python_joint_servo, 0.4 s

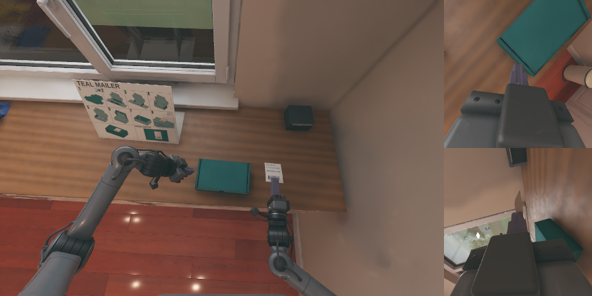R joints -25 29 -47 106 57 0 108, 359 -215 872, 97 -9 -21, -21 1 -98, 0. L joints 12 30 -24 102 -80 -37 52, 403 135 860, 11 -43 -90, -86 -49 13, 0. Torso joints 588. Base. Head 0 69. Camera 216 0 1615, 36 0 -93, 0 -100 0
right.servo_j([-0.435, 0.510, -0.818, 1.857, 0.991, -0.004, 1.877])
right.gripper.move(0.000)
left.servo_j([0.214, 0.527, -0.418, 1.779, -1.397, -0.646, 0.912])
left.gripper.move(0.000)
torso.move(0.588)
base.move(0.000, 0.000, 0.000)
head.move(0.001, 1.199)

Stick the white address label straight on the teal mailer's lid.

right.servo_j([-0.374, 0.270, -0.921, 1.743, 1.038, 0.048, 1.721])
left.servo_j([0.391, 0.522, -0.686, 1.761, -1.278, -0.602, 1.031])
left.gripper.move(0.001)
head.move(0.003, 1.199)
